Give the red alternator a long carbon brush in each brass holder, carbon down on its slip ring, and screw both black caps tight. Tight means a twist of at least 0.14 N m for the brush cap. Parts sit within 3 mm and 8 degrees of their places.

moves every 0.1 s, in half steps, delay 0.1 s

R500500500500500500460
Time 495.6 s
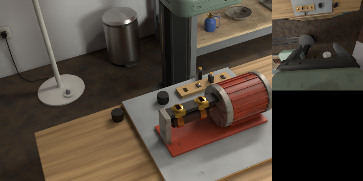C541 R495579486500600500407500463110e532531568

R505514495500500500460
R517536490498502500460
R530558482496504499460
R537574475494508497467
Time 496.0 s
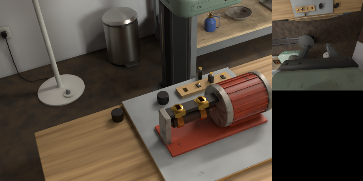C541 R499588483501600498406500465028e533531568

R540584470492510497500
R544588470489514495500
R544586470487516496500
R542586470486514498500
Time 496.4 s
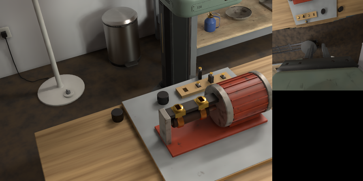C541 R507605477503600491403500474028e535531567

R544586470488514498500
R542586470488514498500
R542588470488514498500
R542586470488514498500
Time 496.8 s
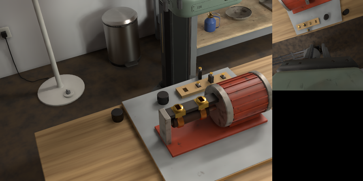C541 R517625471503598481401500485028e536532563

R542584470486514498500
R544582468486514498500
R546580467488512498500
R548580467490510499500
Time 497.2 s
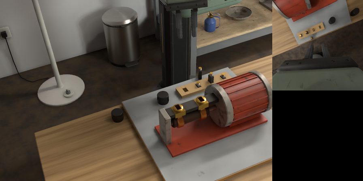C541 R527644463502596472400500495028e538536554

R539570474494508501500
R526554482
R513532490
R506512497
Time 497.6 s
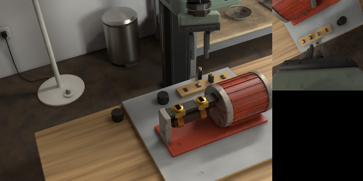C541 R533656459500595469400500499028e540541545

R502502500498500500500
hold
hold
R498512500
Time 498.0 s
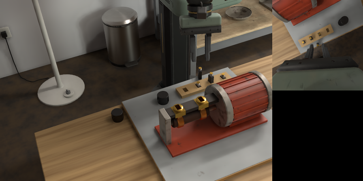C541 R533656459500595469400500499028e540541545

R500532500
R502544500
R502544500
R500530500
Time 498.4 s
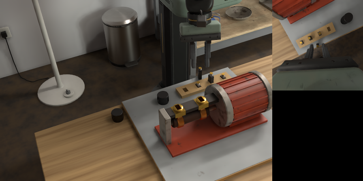C541 R533664459500595469400500499028e540544541

hold
R500502500
R500500500500498500478
hold
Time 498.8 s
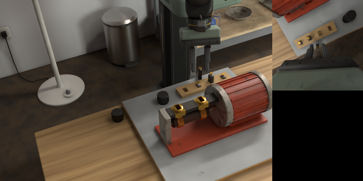C541 R533666459500595469400500498023e539545540

hold
hold
hold
hold
R499474494
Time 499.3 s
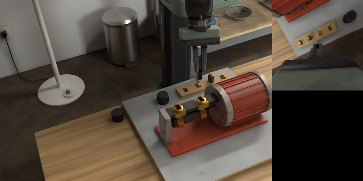C541 R533666459500595469400500498009e539545540

R498446484
R497424466500494500500
R495416448500488500500
R490420431500482500500
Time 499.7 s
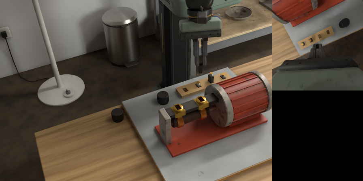C541 R533653453501595469400500495009e539542543

R491430420500478500500
R490448411500478500500
R489460403500480500500
R488472397500480500500
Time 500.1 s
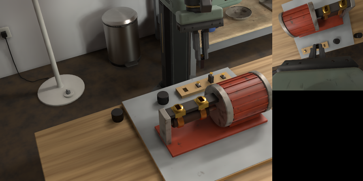C541 R530639435506595470402500479009e535550534

R488478397500480500500
R487480403498484498500
R490482411498488498500
R493496434498492500500
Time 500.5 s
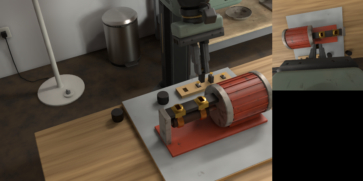C541 R527634414511595471406500466009e531569518

R497516462498496500500
R498518484
R499512494
R500508500
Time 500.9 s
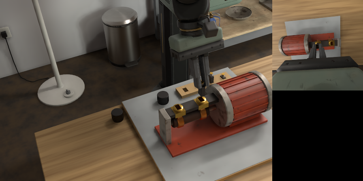C541 R526636406512595471407500463009e530577513

R500506500
hold
hold
hold
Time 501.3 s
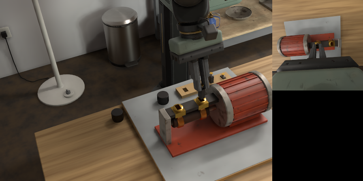C541 R526637406512595471407500463009e530577513

R500504500
R500510500500498500500
R500512498
R500514498
R500518500
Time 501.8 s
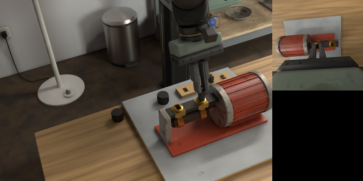C541 R526639406512595471407500462009e530578513

R500526500
R500532500
R500522498
R500506500
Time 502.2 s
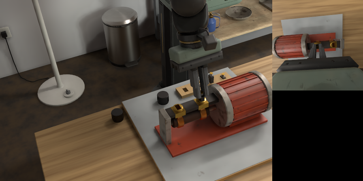C541 R526644406512595471407500462009e530578512

hold
hold
R500500500500500500519
hold
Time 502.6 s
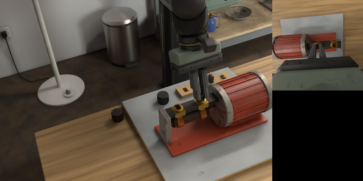C541 R526645406512595471407500462011e530578512

hold
hold
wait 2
R501474504
R504452512498500500500
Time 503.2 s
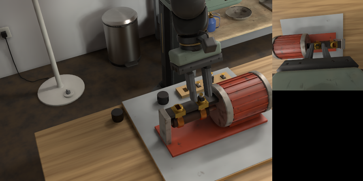C541 R526643406512595471407500462028e530577513

R512464541496500499500
R521492568495500497500
R526502587494500497500
R529508597494500499500
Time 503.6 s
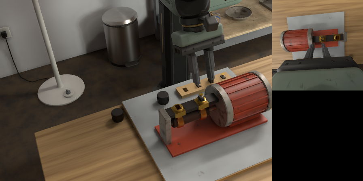C541 R530639419513593467407500463028e530559525

R530518601494500497500
R530530599494498497500
R527546591494498497500
R525562581494498497500
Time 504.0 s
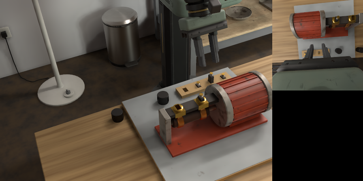C541 R537645441515591461408499462028e531545541

R519568562495500497500
R511560539
R507542521
hold
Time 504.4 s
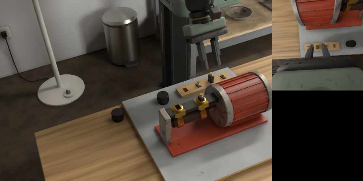C541 R540657450516590459407500462028e529544542

R500502502
hold
hold
R500516500
R500530500500498500500
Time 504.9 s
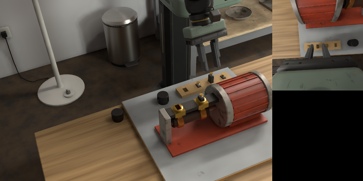C541 R540658450516590459408500462028e528545541

R500534500
R502528500
R502516500
R500506500
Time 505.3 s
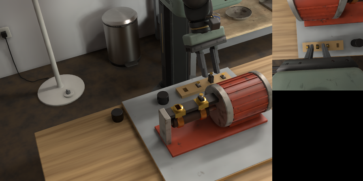C541 R540665450517590460408500461028e527548538

hold
R500500500500500500479
hold
hold
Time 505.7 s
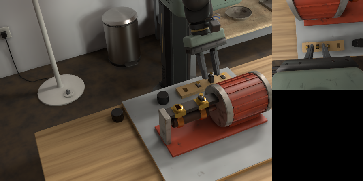C541 R540665451517590459408500461011e527548538

hold
hold
R500500500500500500497
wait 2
R495476491
R487450478
R473434453
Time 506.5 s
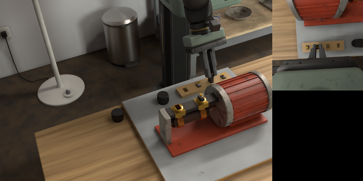C541 R540661449517590459408500461009e527546539

R465436434
R457442421
R454450415
R452454412498502500500
